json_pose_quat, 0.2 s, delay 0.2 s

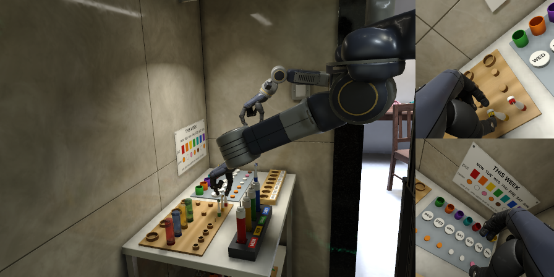R 441 -420 304, 0 0 -100, 100 -1 0, 50, tips 15 15 124, 23 79 125, 7 79 125, -10 40 66, -21 39 60. L 506 -150 86, 0 0 -100, -100 -1 0, 9, tips 15 -30 125, 16 -64 126, 6 -44 74, -10 -40 66, -21 -39 59. Base. Camera 154 843 545, 36 -90 -23, -93 -36 -6
{"right": {"position": [0.441, -0.420, 0.304], "rotation": [0.002, -0.712, -0.702, -0.001], "gripper": 0.050, "thumb": [0.015, 0.015, 0.124], "index": [0.023, 0.079, 0.125], "middle": [0.007, 0.079, 0.125], "ring": [-0.010, 0.040, 0.066], "little": [-0.021, 0.039, 0.060]}, "left": {"position": [0.506, -0.150, 0.086], "rotation": [0.000, -0.712, 0.702, 0.003], "gripper": 0.009, "thumb": [0.015, -0.030, 0.125], "index": [0.016, -0.064, 0.126], "middle": [0.006, -0.044, 0.074], "ring": [-0.010, -0.040, 0.066], "little": [-0.021, -0.039, 0.059]}, "base": [0.000, 0.000, 0.000]}

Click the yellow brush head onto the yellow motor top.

{"right": {"thumb": [0.015, 0.014, 0.124], "ring": [-0.010, 0.040, 0.065], "little": [-0.022, 0.040, 0.059]}, "left": {"position": [0.506, -0.150, 0.078], "rotation": [0.001, -0.712, 0.703, 0.002], "gripper": 0.000, "thumb": [0.015, -0.038, 0.125], "index": [0.016, -0.056, 0.126]}}
